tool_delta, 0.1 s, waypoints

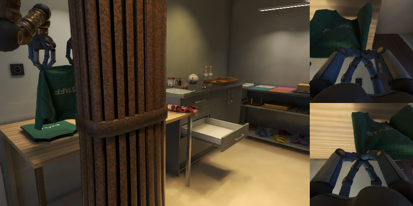R -470 73 1342, -22 95 22, -98 -22 -4, 8, tips 0 -15 174, 13 -2 173, 0 13 174, -9 3 172. L -611 74 1197, -21 95 22, -1 22 -97, 7, tips 0 13 174, 14 0 174, 0 -13 173, -8 2 171. Base. Camera 1319, 0 22 98, 100 0 0

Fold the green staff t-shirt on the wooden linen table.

R499499500500501500492t500519486i471503477m500468475r529497476 L501500500499499500493t500480487i469500476m500532475r526498479 B501505499
